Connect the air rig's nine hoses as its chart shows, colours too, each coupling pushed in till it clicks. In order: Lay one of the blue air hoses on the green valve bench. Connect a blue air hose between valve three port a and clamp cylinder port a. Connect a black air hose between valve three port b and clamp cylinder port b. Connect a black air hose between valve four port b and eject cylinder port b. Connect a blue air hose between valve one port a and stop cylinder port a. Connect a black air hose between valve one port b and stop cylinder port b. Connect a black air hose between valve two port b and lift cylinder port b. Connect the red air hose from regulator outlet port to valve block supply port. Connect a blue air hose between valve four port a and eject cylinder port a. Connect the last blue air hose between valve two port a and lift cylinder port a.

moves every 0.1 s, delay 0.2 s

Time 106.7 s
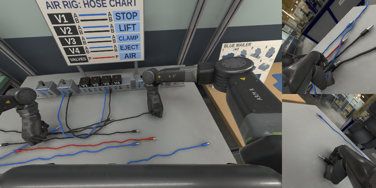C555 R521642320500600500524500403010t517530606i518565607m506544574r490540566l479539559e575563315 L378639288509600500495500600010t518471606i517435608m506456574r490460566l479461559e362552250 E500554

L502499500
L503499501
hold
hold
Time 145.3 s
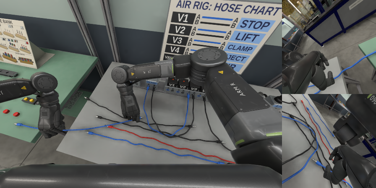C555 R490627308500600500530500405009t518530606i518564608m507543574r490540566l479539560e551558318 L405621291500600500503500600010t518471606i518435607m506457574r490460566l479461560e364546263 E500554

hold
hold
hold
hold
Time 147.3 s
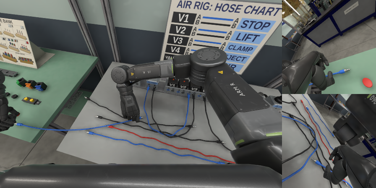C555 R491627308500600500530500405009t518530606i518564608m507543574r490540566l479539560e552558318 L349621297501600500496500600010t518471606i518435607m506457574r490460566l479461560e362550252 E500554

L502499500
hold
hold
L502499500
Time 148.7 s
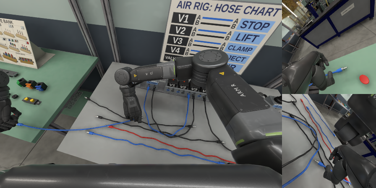C555 R494631308500600500527500404009t518530606i518564608m507543574r490540566l479539560e556560318 L348626298500600500503500600010t518471606i518435607m506457574r490460566l479461560e363549255 E500554

R503518500 L499513500501505500500
R501518502 L500511500500504500500
R498512507 L501510500500504500500
R497506512 L500510500
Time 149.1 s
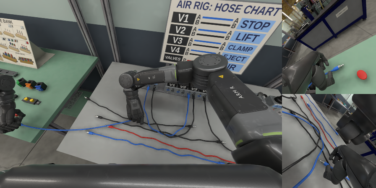C555 R496638309500600500526499403009t518530606i518564608m507543574r490540566l479539560e556564317 L348631299500600500511500599010t518471606i518435607m506457574r490460566l479461560e363550256 E500554

R495501514 L500508500500502500500
R494500512 L500506500
R492501505 L501505500500501500500
R491502498 L501505499
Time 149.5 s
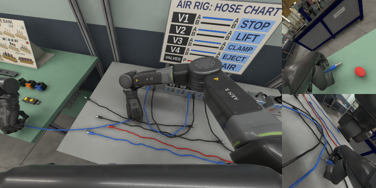C555 R494641313500600499526499403009t518530606i518564608m507543574r490540566l479539560e552566317 L348635299500600500515500599010t518471606i518435607m506457574r490460566l479461560e364550258 E500554

R493502496 L501503498
hold
hold
Li500500501
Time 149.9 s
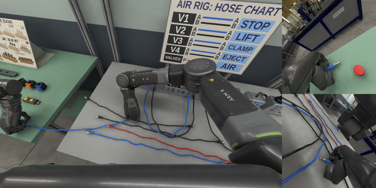C555 R491642313500600499526499403009t518530606i518564608m507543574r490540566l479539560e549566316 L348637299500600500516500599010t518471606i518436607m506457574r490460566l479461560e364551259 E500554

R501499499
hold
Rt500502501i500497500 Lt500497500i500502500
Rt500505500i501495500 Lt500495500i500505500
Ri501495500
Ri501495500 Li501504500
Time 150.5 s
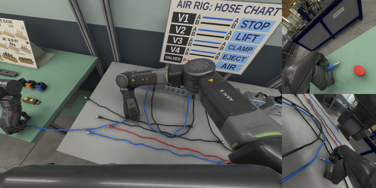C555 R491642313500600500526500403008t518531607i518563608m507543574r490540566l479539560e549566316 L347637299500600500516500599008t518469606i518437607m506457574r490460566l479461560e364551259 E500554

Ri500495500 Lt500498500i501504500
Rt500501500i500495500 Li501504500
Rt500498500i500499499 Lt500498500i500504501
Rt501506497i502492496m500500498r500500499l500500499 Lt500497500i500504501
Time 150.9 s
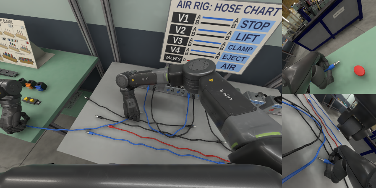C555 R491641313500600500526499403001t518535606i519558609m507543574r490540566l479539560e549566317 L347637299500600500515500599001t518465606i519442607m507457574r490460566l479461560e364551259 E500554

Rt501512494i502487492m500500497r500500497l500500497 Lt501493496i501506496m500500498r500500499l500500499
Rt501514493i502486492m500500497l501500497 Lt502483490i503515490m500500497r500500497l500500497
R500499499t501512494i500489494m500500497r500500497 Lt503476483i505521483m500500497
R495499498t501510495i498491495m500500497r500500497l501501497e495506498 L501497500t503478485i505520485m500500497r500500497
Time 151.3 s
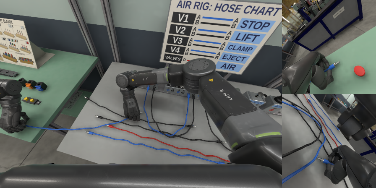C555 R491641313500600500526500403000t518536605i522553607m507544572r490540564l479539558e549566317 L347637299500600500515500599000t518464606i519445607m507457573r490460565l479461559e364551259 E500554

R488498496m500500497e491513496 L502493500m500500497r500500497l501499497
R479495493m500500497r500500497e485517494 L501489499m500500497
R475490492t501510495m500500497r500500497l500500498e482517493 L501485499i505520486m500500497r500500497
R480479493e486510495 L501479499m500500497r500500497l500500498
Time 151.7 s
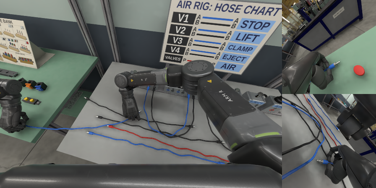C555 R488641313500600499526499403000t517537605i525552607m507544568r491540561l479540555e547570315 L348636299500600500516500599000t518462605i519446606m507457570r490460561l479460556e364550258 E500554

R488470496t502511495m500500497r499501498l500500498 L502473499
R496466498 L503470499t503478485i505521485m500500497r500499498l500500498
R499470499 L503472499
R500481499t502511494m500501498r500501499l500501499 L502482499
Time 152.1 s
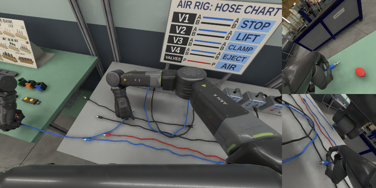C555 R481633311500600500526500403000t517537606i525552607m507544565r490540558l479540553e544571315 L348628299501600500516500599000t518462605i519446607m507457566r490460559l479460553e363549254 E500554

R500491500 L501492499m500499498r499499499l500499499
hold
Ri495491495r500501499l500501499
Lt503477484i505521484m500499499r500499499l500499499
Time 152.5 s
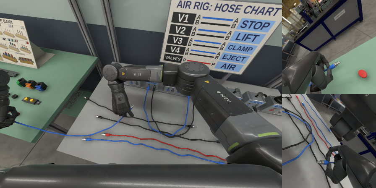C555 R481627311500600500526500403000t517538606i526552607m507545563r490541557l478541552e543568316 L348623299500600500516500599000t518462606i519446607m507456564r490459557l479459552e362549253 E500554

hold
Ri498489493r500501499
R502499499 L501498498
hold
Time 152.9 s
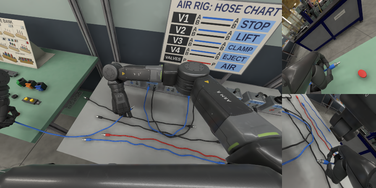C555 R481627311500600500526500403000t516538606i523553608m507545563r490542556l478542551e544568315 L348623299500600500516500599000t518462606i519446607m507455562r490458556l478458551e362549253 E500554

hold
hold
R514493493502502499500 L515493502502504502500
R528487487503503497500 L530489506503508504500
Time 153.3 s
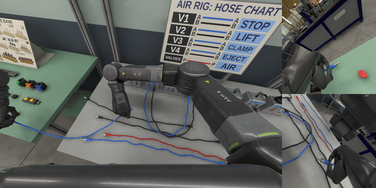C555 R481627311500600500526500403000t514537606i519553608m507545563r490543556l478542551e544568315 L348622299500600500516500599000t518462606i519446607m507455562r490458556l478458551e362549252 E500554

R541481482504504496500 L545484509504511505500
R546479481504503495500t505514492i503486491 L552483511504512506500
R547479483504503494500t505516490i503484489 L555484513505513505500
R545481486504502494500t506519489i504482487 L556486515505514505500
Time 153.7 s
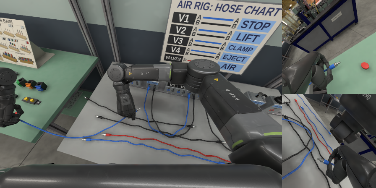C555 R492622306504600504522503403000t514537606i519553608m507545563r490543556l478542551e558564317 L360619302496600504526497597000t518462606i519446607m507455562r490458556l478458551e362549252 E500554

R542484489504500494500t506521487i504481485 L556488517505514504500
R541486492504498495500t506523485i504479483 L556489517504514503500
R539488496503497496500t506524484i505478482 L556490518504514502500e512488536
R537489499503496496500e525477496 L556492519504514502500
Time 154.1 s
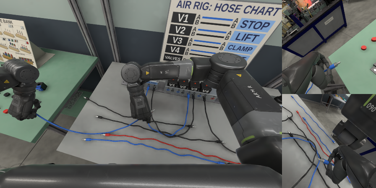C555 R508615301511599510521507403000t514538606i519553608m507545563r490543556l478542551e571559316 L380614308490599512544493590000t518462606i519446607m507455562r490458556l478458551e364546261 E500554

R535492501503495496500e520475496 L556493520505514502500
R533493504503493497500t506520487i504481485m500501499 L555494521504514501500
R530496507503492498500t505517490i503483488e518484494 L554496521504515500500
R528497510503491498500t505513493i503487492r499501499e516480494 L554497522504515500500
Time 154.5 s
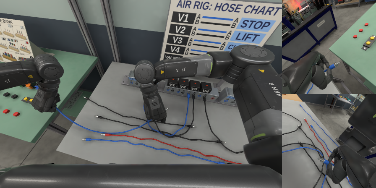C555 R522611301516598515527510404000t514538606i519553608m507545563r490543556l478542551e580551314 L402611315490597520560490579000t518462606i519446607m507455562r490458556l478458551e372541278 E500554

R527498511503490498500t504512494i502488493e514480494 L555499523504515499500
R526499512503489499500i502488492e512483494 L555500523503515499500e540486542
R525501513503488499500m500500501e513483493 L555501523502516499500e542486539
R523501515503487500500e512487493 L554500523502517499500e541489534
